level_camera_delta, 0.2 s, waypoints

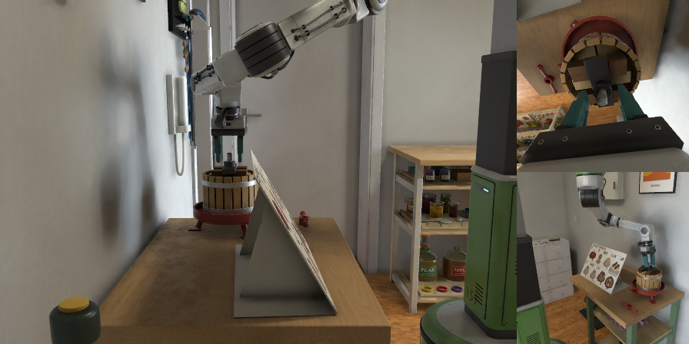R -88 188 1383, -1 98 20, -100 0 0, 53. Base. Camera 410, 0 17 99, 100 1 0

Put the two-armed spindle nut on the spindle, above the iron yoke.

R502462500500500500506 B500500500
